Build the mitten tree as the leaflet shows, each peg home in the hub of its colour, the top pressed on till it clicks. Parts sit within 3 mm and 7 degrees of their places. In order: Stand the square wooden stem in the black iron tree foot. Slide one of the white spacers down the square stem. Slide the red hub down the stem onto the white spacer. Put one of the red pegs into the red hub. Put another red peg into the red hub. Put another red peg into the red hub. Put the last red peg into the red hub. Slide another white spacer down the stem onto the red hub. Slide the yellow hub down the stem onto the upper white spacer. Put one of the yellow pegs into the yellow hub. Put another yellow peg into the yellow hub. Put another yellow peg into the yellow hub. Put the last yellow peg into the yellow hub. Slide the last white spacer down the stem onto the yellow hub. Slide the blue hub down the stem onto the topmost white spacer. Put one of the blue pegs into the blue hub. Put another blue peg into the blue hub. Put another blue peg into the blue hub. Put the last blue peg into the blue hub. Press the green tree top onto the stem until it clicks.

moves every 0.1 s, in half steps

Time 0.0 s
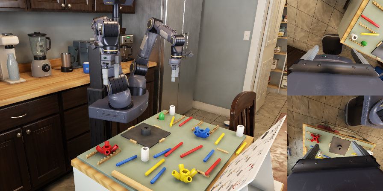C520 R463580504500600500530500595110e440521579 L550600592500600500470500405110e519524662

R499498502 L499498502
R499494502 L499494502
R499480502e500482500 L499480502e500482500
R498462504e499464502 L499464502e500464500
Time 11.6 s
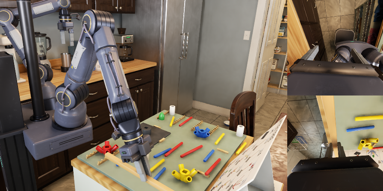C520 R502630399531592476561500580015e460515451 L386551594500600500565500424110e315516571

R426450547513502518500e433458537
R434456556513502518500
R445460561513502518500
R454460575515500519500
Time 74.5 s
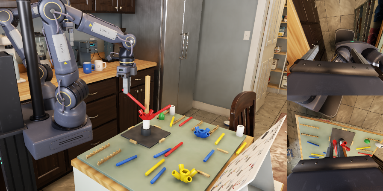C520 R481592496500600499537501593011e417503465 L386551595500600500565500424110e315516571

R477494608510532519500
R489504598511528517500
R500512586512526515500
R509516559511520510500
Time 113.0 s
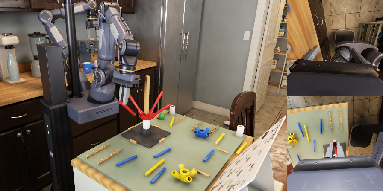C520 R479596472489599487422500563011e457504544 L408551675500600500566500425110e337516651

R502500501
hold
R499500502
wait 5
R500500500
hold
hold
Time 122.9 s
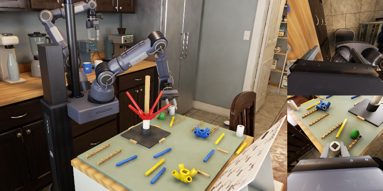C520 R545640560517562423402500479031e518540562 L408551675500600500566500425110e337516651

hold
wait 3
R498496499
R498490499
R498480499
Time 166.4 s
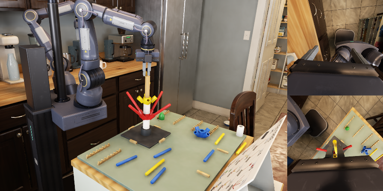C520 R504579529499598518599499511011e431502535 L392551656500600500566500425110e322515631

R489498483
R492500485
R496504486
R499506488499500502500
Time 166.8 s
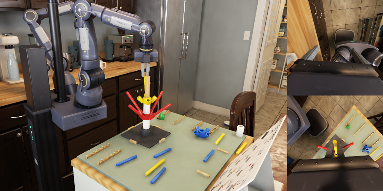C520 R502579525499598518599500511011e430502535 L392551656500600500566500425110e322515631

R499510488
R500512487
R501514485
R502516483
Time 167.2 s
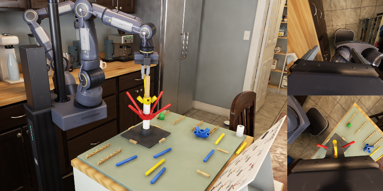C520 R502581523498598517599500511011e432502534 L392551656500600500566500425110e322515631

R502516483
R500512487
R500508491
hold
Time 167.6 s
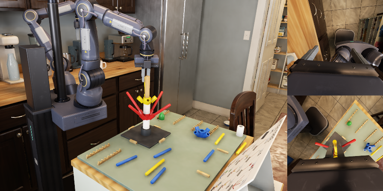C520 R503585520498598517599500511011e434502533 L392551656500600500566500425110e322515631

hold
hold
R500500500502500501515
hold
hold
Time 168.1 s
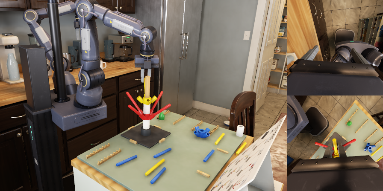C520 R503585520497598518599501511025e434502533 L392551656500600500566500425110e322515631

hold
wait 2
R498496499
R499490497
R500482496
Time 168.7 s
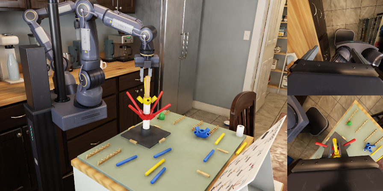C520 R503584520497598518599501511026e434502533 L392551656500600500566500425110e322515631

R500472496
R500460491498496499500
R500450482496488498500
R502450471492478498500
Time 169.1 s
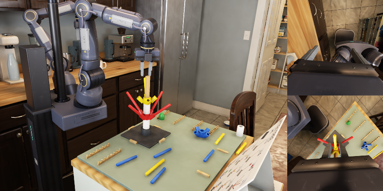C520 R503575517497599516599500517026e432502533 L392551656500600500566500425110e322515631

R505454455490470497500
R508460443488464496500
R509470435488464496500
R509482428488462496500
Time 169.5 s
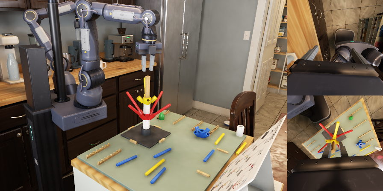C520 R505567505497600507591500541026e434502531 L392551656500600500566500425110e322515631

R509494428488464496500
R507502427489464494500
R507510427490462493500
R506516429489462490500
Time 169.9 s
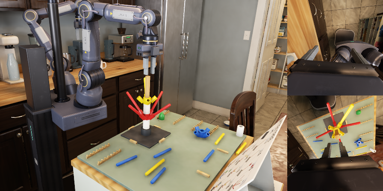C520 R506568489501600500577500564026e438503528 L392551656500600500566500425110e322515631

R507524431489464490500
R505528435491464491500
R504532437491464491500
R503536438492464489500
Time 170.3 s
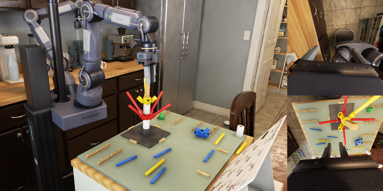C520 R508575476508600495557500582026e441503526 L392551656500600500566500425110e322515631

R504538441492464489500
R503540443492464489500
R503542447495462488500
R503546447496462486500
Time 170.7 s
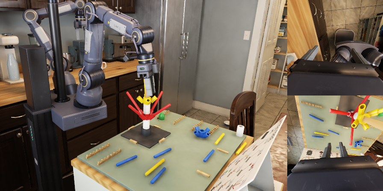C520 R508583464518598494533499594026e445505522 L392551656500600500566500425110e322515631

R502546449496464486500
R500548448496464486500
R500546453498464487500
R501548455499462488500
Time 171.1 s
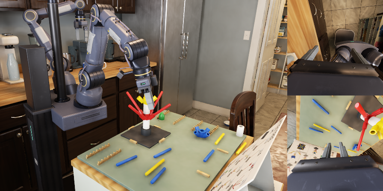C520 R509594453528596499507499600026e453508517 L392551656500600500566500425110e322515631

R501550455499462488500
R499552454500462487500e532532447
R498550456500464487500
R497550458500464487500
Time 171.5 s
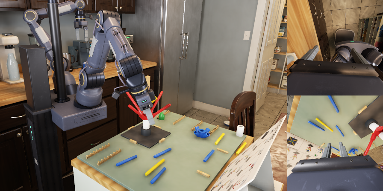C520 R509605444536593508480499598026e460514505 L392551656500600500566500425110e322515631

R500550462502462488500
R499552463504464488500
R497552462505464487500
R497554462505464487500
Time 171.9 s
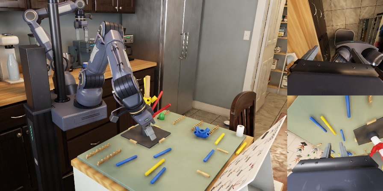C520 R508616435540589521454499589026e465526491 L392551656500600500566500425110e322515631

R497552462506464489500
R497554467506464489500
R496556469507464490500
R495554470507466490500
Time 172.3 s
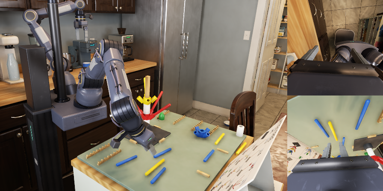C520 R508626429539586534435499576026e466542477 L392551656500600500566500425110e322515631

R497550476506470492500
R498538487506478494500
R497526496505484496500
R497512501502492496500
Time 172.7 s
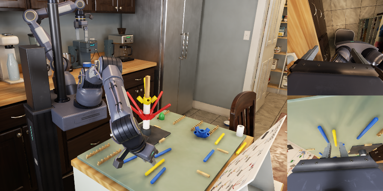C520 R507635425535582545422499563026e465557468 L392551656500600500566500425110e322515631

hold
R499500502
hold
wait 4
R500496504
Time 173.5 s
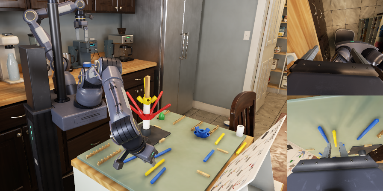C520 R507636425536582545422500562026e465558468 L392551656500600500566500425110e322515631

hold
hold
hold
R499502502
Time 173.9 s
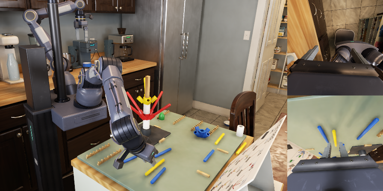C520 R507636426536582545422500562026e465557468 L392551656500600500566500425110e322515631

R499506502
R499514502499498502500
R499520502
R499528502
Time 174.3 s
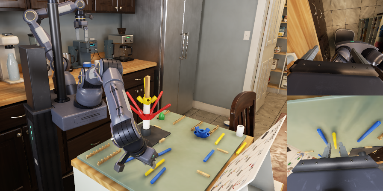C520 R508639426535582546421499562026e466559467 L392551656500600500566500425110e322515631

R498528499498500499500
R497526501
R499520502
R499512502
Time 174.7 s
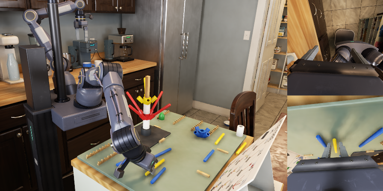C520 R507645425535582545421500562026e466562466 L392551656500600500566500425110e322515631

R499506502
hold
hold
R499498502500500500474
hold
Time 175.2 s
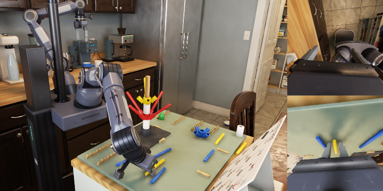C520 R507646425535582545421500562026e466563466 L392551656500600500566500425110e322515631

hold
hold
hold
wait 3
R499492502
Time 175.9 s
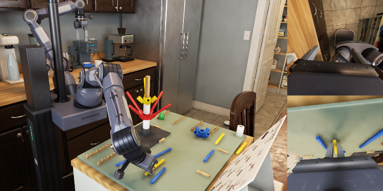C520 R507646425535582545421500562011e466563466 L392551656500600500566500425110e322515631

R499486502
R499476502
R499466502
R497448505494494503500
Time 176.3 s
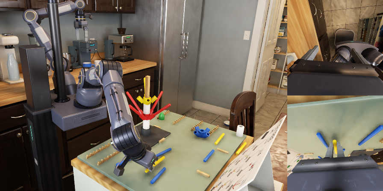C520 R507641425535582545421500562011e466560467 L392551656500600500566500425110e322515631

R495434509488486510500
R494422520482478513500
R494418528479474514500
R495414536477472513500
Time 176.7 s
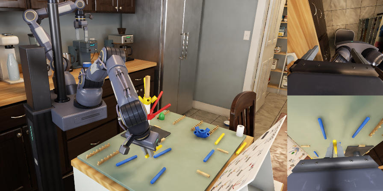C520 R507626429523589539414500550011e469546475 L392551656500600500566500425110e322515631

R494414537477472513500
R495418540478474511500
R495420543477474510500
R496418546475472509500
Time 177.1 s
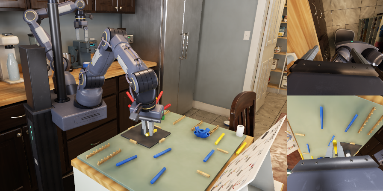C520 R506609437508596526405500533011e469529490 L392551656500600500566500425110e322515631

R496420546476474508500
R495422547476474508500
R494424549475474505500
R498424551475474505500
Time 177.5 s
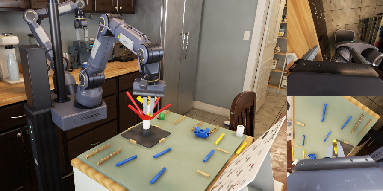C520 R505593447500600508401499514011e463516505 L392551656500600500566500425110e322515632

R496426554476474503500
R496438559477474501500
R498452560478476500500
R498472551482482500500
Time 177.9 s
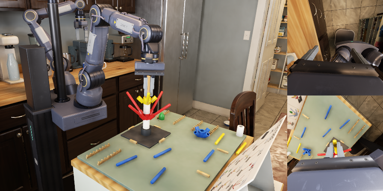C520 R505580459499599490400499495011e451507518 L392551656500600500566500425110e322515631

R498492538487488500500
R499506524493492501500
R497508514496494500500
hold
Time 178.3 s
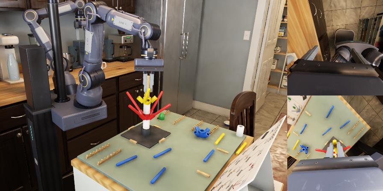C520 R505579464500599483401498489011e445505522 L392551656500600500566500425110e322515631

R499500502
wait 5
R498500499
hold
R498500499
hold
hold
R501498503
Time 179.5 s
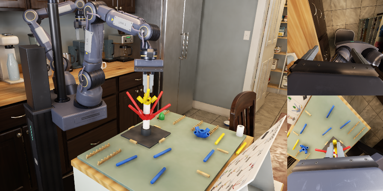C520 R505580464500598483401498488011e445505522 L392551656500600500566500425110e322515631

R503498506
R506496510
R509494514501502498500
R509494516
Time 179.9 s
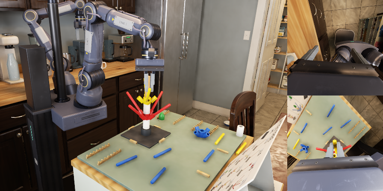C520 R506579466501599483401499489011e445505522 L392551656500600500566500425110e322515631

R509496516
R506500514
R503504511
R500506509
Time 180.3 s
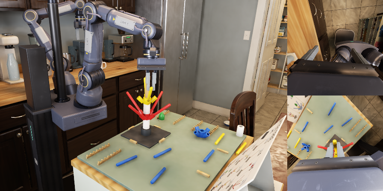C520 R508579469501599483401499489011e445504523 L392551656500600500566500425110e322515631

R499508511
R497512514
R496514516
R496516516
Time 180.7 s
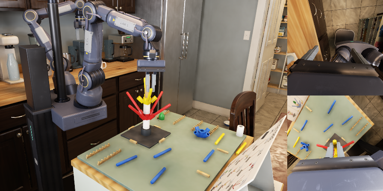C520 R508582471501599483401499489011e444504523 L392551656500600500566500425110e322515631

R498516517
R498512512
R498506508
hold
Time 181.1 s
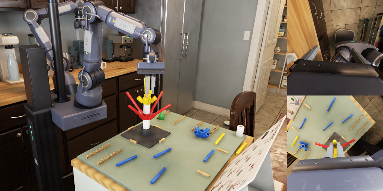C520 R507585474501599483401499489011e443504523 L392551656500600500566500425110e322515631

R499500502
hold
hold
R500500500500500500515
hold
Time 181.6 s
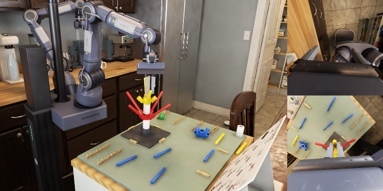C520 R507585475501599483401499489011e443504523 L392551656500600500566500425110e322515631

hold
hold
hold
hold
R497496501
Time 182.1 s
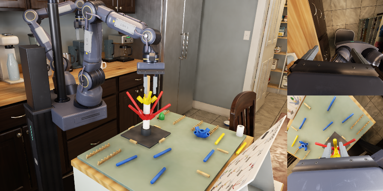C520 R507585475501599483401499489026e443504523 L392551656500600500566500425110e322515631

R497490501
R498480504
R500470504
R499464506503502499500
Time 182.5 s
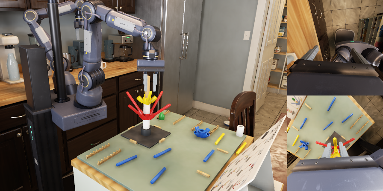C520 R507581475501599483401499489026e442504524 L392551656500600500566500425110e322515631

R498460508504504500500
R497468505
R500480500502502501500
R499490497502502501500
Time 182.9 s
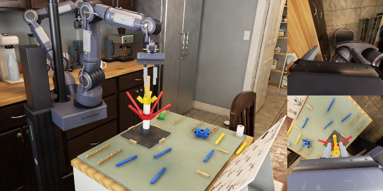C520 R507575476501599485400499491026e441504524 L392551656500600500566500425110e322515631

hold
hold
R499500502
hold
B503499500
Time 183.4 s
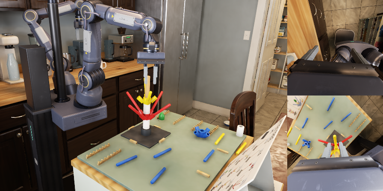C520 R507574476500599486400499492026e441504524 L392551656500600500566500425110e322515631

B510497500
B521494500
B532492500
B541489500
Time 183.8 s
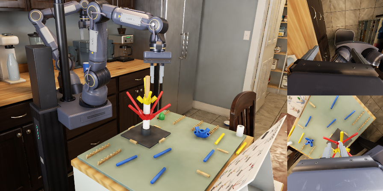C520 R514574480500599486400499492026e448504528 L399551659500600500566500425110e329515635

B550486500
B557484500
B562483500
B564483500
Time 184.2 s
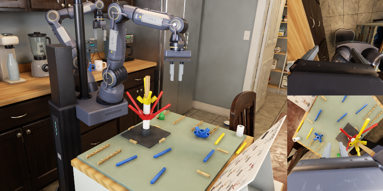C520 R539574492500599486400499492026e470504539 L425551672500600500566500425110e351515646

B565483500
B566482499
B561483499
B557484500
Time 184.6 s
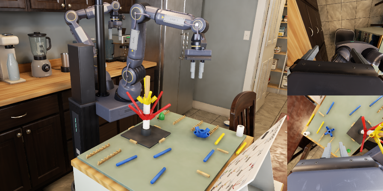C520 R564575504500599486400499492026e495504551 L450551684500600500566500425110e376515658

B550486500
B541489500
B532492500
B522494500
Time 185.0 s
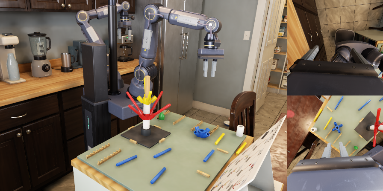C520 R580575512500599486400499492026e512504560 L465551692500600500566500425110e393515667

B510497500
hold
hold
hold
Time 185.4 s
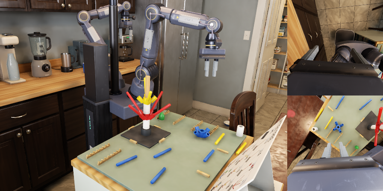C520 R580574512500599486400499492026e514504561 L466551692500600500566500425110e395516668

hold
hold
hold
hold
R499504497502502501500
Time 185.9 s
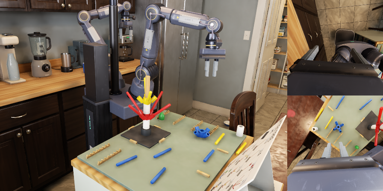C520 R581574512500599486400499492026e514504561 L466551692500600500566500425110e395515668

R500512491504504500500
R503530481509510500500
R506546472513516500500
R509562462519522499500
